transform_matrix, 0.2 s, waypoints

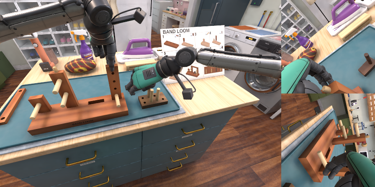R 527 -27 111, 53 17 -83, -25 97 3, 31, tips 15 24 124, 24 70 125, 6 70 125, -10 40 66, -22 40 60. L 569 72 199, 0 -1 -100, -98 -21 0, 14, tips 14 -31 124, 23 -60 125, 5 -60 125, -10 -43 56, -22 -42 51. Base. Head -4 33. Camera 143 -6 418, 76 -6 -64, -7 -100 1
right matrix: -0.811 -0.249 0.529 0.527 -0.189 0.968 0.166 -0.027 -0.553 0.035 -0.832 0.111; gripper: 0.031; thumb: 0.015 0.024 0.124; index: 0.024 0.070 0.125; middle: 0.006 0.070 0.125; ring: -0.010 0.040 0.066; little: -0.022 0.040 0.060
left matrix: 0.206 -0.979 -0.002 0.569 -0.979 -0.206 -0.006 0.072 0.005 0.003 -1.000 0.199; gripper: 0.014; thumb: 0.014 -0.031 0.124; index: 0.023 -0.060 0.125; middle: 0.005 -0.060 0.125; ring: -0.010 -0.043 0.056; little: -0.022 -0.042 0.051
base: 0.000 0.000 0.000
head: -0.067 0.577

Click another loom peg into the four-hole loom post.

right matrix: -0.919 -0.234 0.316 0.544 -0.205 0.971 0.123 -0.045 -0.336 0.049 -0.941 0.120; ring: -0.010 0.040 0.065; little: -0.022 0.040 0.059
left matrix: 0.205 -0.979 -0.004 0.569 -0.979 -0.205 -0.007 0.072 0.006 0.005 -1.000 0.198; gripper: 0.000; thumb: 0.016 -0.053 0.116; index: 0.021 -0.048 0.121; middle: 0.005 -0.050 0.121; ring: -0.011 -0.043 0.055; little: -0.021 -0.041 0.052
